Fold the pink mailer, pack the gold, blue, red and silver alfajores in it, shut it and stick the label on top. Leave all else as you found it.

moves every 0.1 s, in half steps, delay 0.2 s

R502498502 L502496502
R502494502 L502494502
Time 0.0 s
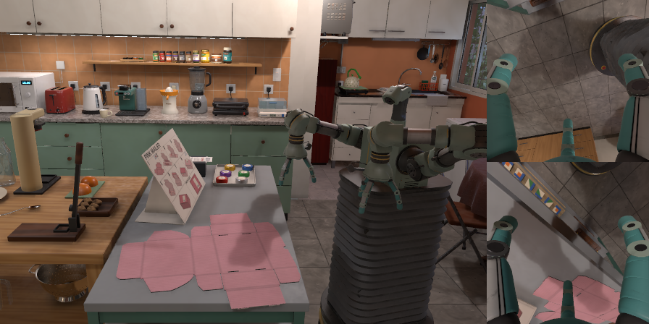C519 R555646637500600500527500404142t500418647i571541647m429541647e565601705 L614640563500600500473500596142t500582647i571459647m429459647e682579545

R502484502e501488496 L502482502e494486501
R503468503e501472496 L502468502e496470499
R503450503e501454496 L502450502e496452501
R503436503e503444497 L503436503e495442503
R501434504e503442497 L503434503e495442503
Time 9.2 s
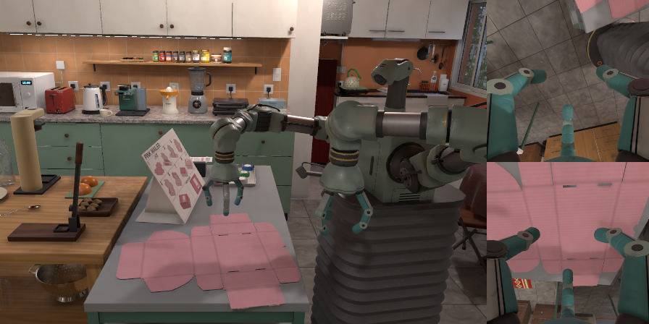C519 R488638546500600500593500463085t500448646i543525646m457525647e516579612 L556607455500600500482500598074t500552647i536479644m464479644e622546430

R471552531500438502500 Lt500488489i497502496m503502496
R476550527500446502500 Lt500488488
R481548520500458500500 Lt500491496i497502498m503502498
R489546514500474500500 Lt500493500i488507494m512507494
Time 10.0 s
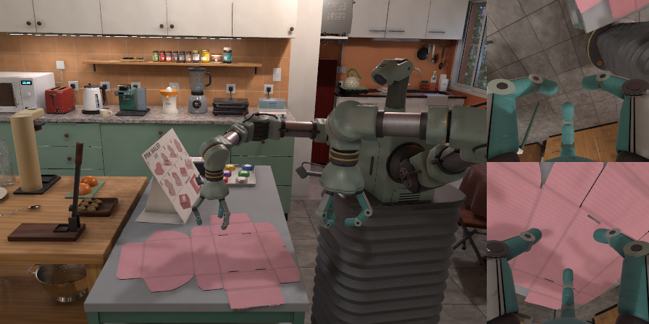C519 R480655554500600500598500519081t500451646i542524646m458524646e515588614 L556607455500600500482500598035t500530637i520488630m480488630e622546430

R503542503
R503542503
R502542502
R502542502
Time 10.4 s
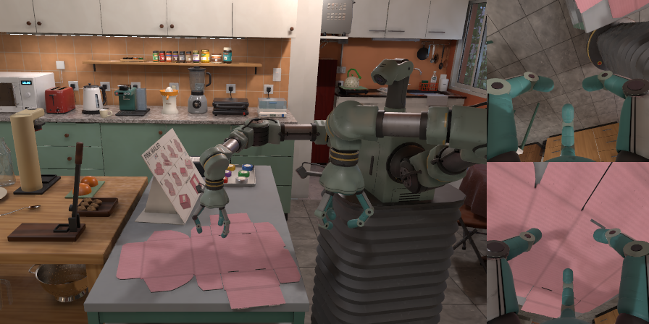C519 R480663554500600500598500519081t500451646i542524646m458524646e515593614 L556607454500600500482500598043t500530633i526485632m474485632e622546430

R502540502
R502534502
R503528503
R502520502
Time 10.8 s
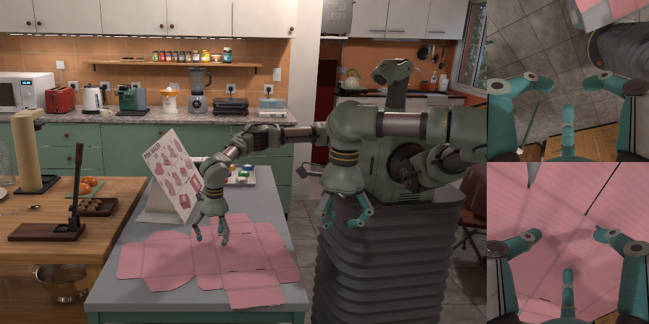C519 R480671554500600500598500519081t500451646i542524646m458524646e515598613 L556607454500600500482500598043t500530633i526485632m474485632e622546430

R503518503
hold
Rm499500501
hold
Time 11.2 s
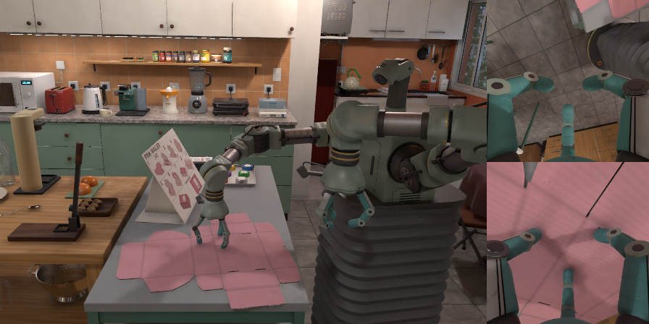C519 R480672554500600500598500519082t500451646i543524646m459524646e515599613 L556607455500600500482500598043t500530633i526485632m474485632e622546430

Ri499500501m498500501
hold
Ri499500502m498500502
hold
Rt500501501m497500502
L501496504
hold
Rt500500499
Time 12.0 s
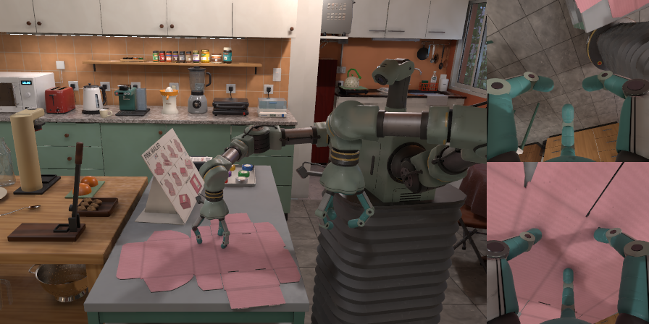C519 R480672554501600500598499519081t500451647i542524647m459524647e516599612 L556607455500600500482500598043t500530633i526485632m474485632e622546430

Rt500500499m496500501 L499496504
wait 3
Rm495500501 L502498502
L502498500500498500500
Ri499500501 L505498497500494500500
L508500491502486502500
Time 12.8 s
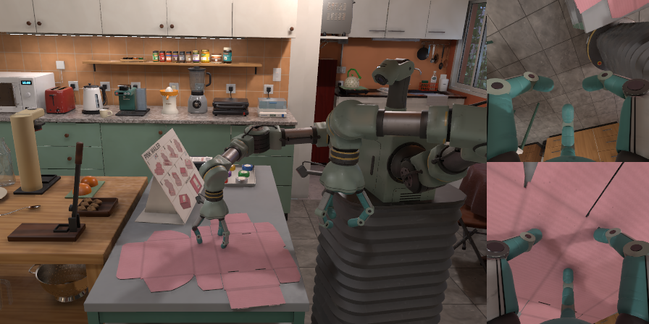C519 R480672554501600500598499519081t500452646i542524647m459524647e515599612 L556607455500600500482500598043t500530633i526485632m474485632e622546430

L513502488503480503500
Rm495500501 L516504485505474503500e524516491
L520506482505470503500e529518490
Ri500500501 L523508480507464504500e533522489
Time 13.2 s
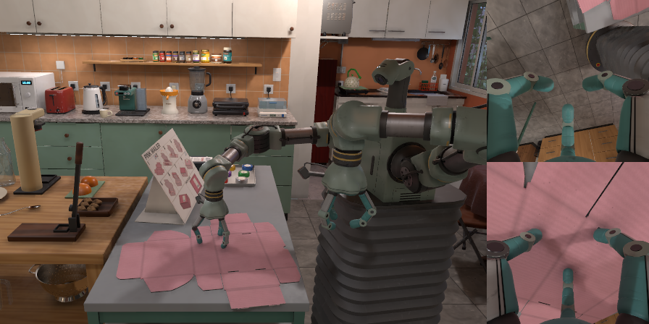C519 R480672554501600500598499519081t500452646i542524647m458524647e515599612 L557607454499600501476499597043t500530633i526485632m474485632e624547429

Rm494500501 L525512479508458502500e536528485
L525516479512454503500e538536484
L527522479514450501500e538542484
L526526483516448501500e539550482
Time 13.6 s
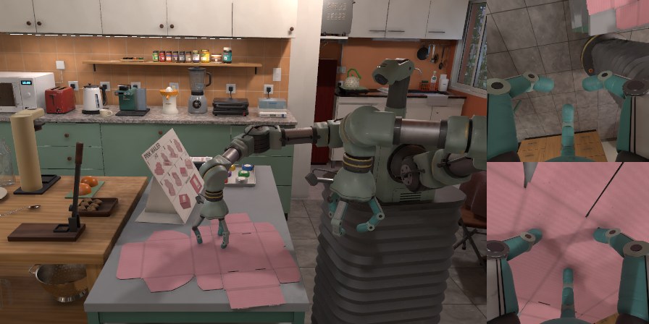C519 R480672554501600500598499519081t500452646i542524647m458524647e516599612 L561609450496600505457494590043t500530633i526485632m474485632e630551427

L525532487516444499500e537556481
L520536494519444498500e533562481
L516540501521442496500e527572479
Rm493500501 L510544508524442495500e521576480
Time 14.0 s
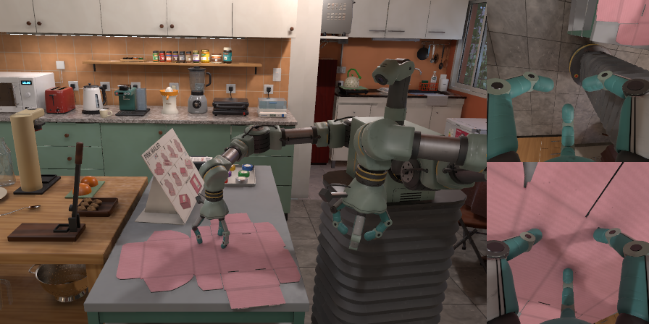C519 R480672554501600500598499519081t500452646i542524647m458524647e516599612 L565613447493599513433486573043t500530633i526485632m474485632e637559424

L506546518526444493500e510580482
Ri501500501 L498548526526446491500e502586482
L492548537527448487500e487586483
L484546548528450486500e475586484
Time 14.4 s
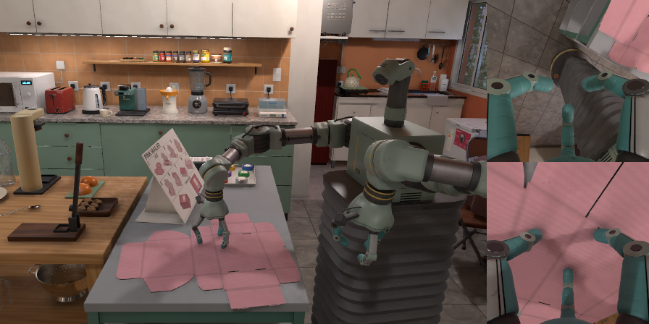C519 R480672554501600500598499519081t500452646i542524647m458524647e516599612 L567621448489597523412480544043t500530633i526485632m474485632e642572421

L478542557529452482500e460582487
L471538565525456481500e451584489
L466532570523458478500e437580490
Re502520500 L463528578519462478500e428568495
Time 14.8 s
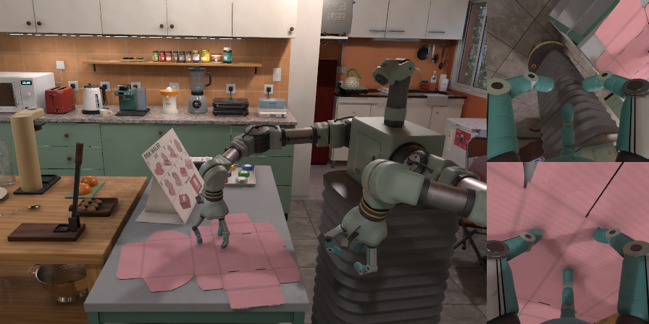C519 R480672554501600500598499519081t500452646i542524647m458524647e516600612 L565629455488593535402482513043t500530633i526485632m474485632e639586418

Rm492501500 L460520581515466477500e418552499
L461514586511470476500e409538503
L461506586507470475500e400524509
L465502585502472474500e399512511
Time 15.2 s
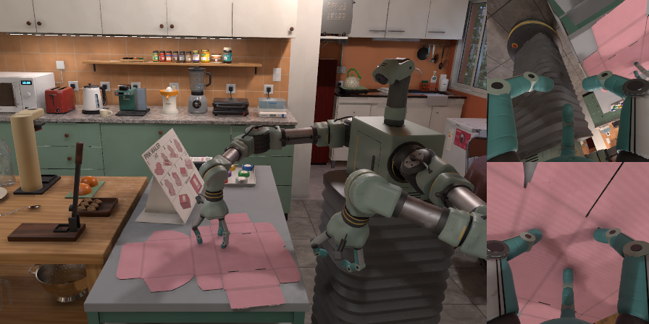C519 R480672554501600500598499519081t500452646i542524647m458524647e516600613 L559634467490589544401495489043t500530633i526485632m474485632e628598417

Rm493501501 L468498583497474475500e401498513
L473494578493474476500e402484518
R503518503 L476490573488474479500e406474520
L480490565484474480500e409464523
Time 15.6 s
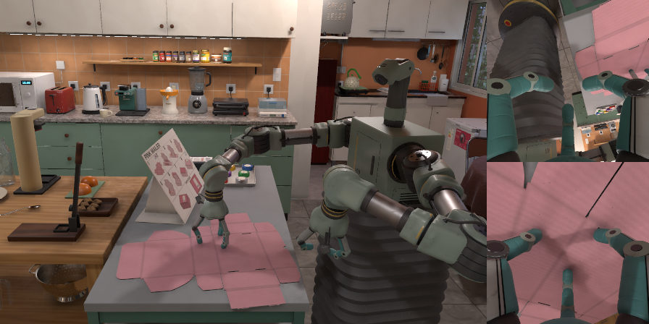C519 R480672554501600501598499519082t500452646i542524646m457524646e516600612 L553635481497589545404510473043t500530633i526485632m474485632e612600418

Ri502500501e502516502 L481488557479476483500e414456526
L485488548479476485500e422448530
Rm494501502 L487486540476474489500e430442530
L491486533475474491500e438440532
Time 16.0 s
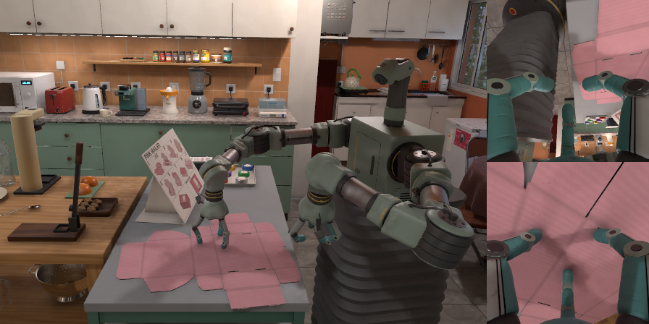C519 R480672554501600501598499519082t500452646i542524646m457524646e516600612 L549634492501593537411518458043t500530633i526485632m474485632e596595422

L492486527475474493500e444438533
L493488521475476494500e452438531
L495488515474476496500e459440530
L494488509476478499500e467442528
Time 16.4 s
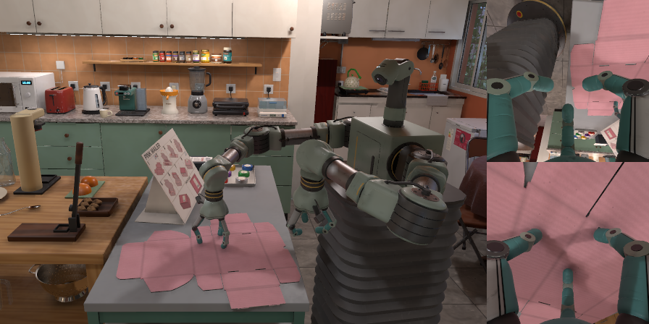C519 R480672554501600500598499519081t500452646i542524646m458524647e516600613 L547632497503597524420517443043t500530633i526485632m474485632e585585427

L495488505477478501500e474448525
L495488503481480502500e481452522
L498490502483484502500e483460521
L498490500487486501500e488466520
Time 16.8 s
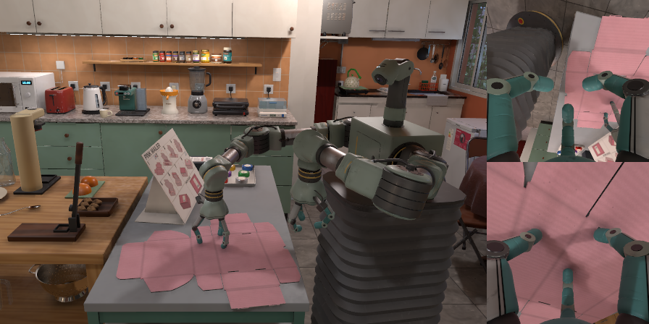C519 R480672554501600500598499519081t500452646i542524646m458524647e516600613 L546631499502599511429509431043t500530633i526485632m474485632e579575432

L498492500489490502500e488474518
L498494500492492500500e492482510
hold
Rm493501501
